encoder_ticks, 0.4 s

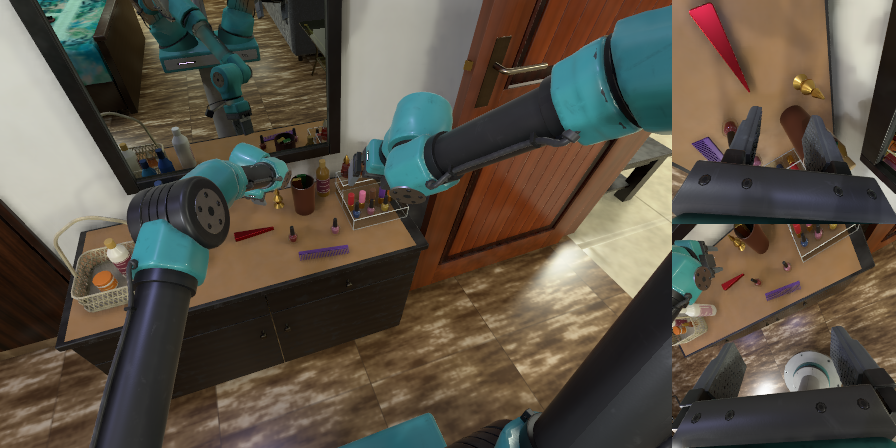R joints -5 7 136 -66 18 -102, 520 -269 427, 49 6 -87, -24 -95 -21, 94. L joints -20 77 56 -36 35 105, 855 -55 156, 38 -10 -92, 80 -46 38, 47. Camera 45 -25 868, 64 -21 -74, -31 -95 0
1993,2131,3596,1292,2249,886,94,1823,2925,2687,1637,2444,3243,47

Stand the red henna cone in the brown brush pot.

1993,2131,3596,1292,2250,886,94,1879,2938,2637,1837,2511,3337,55
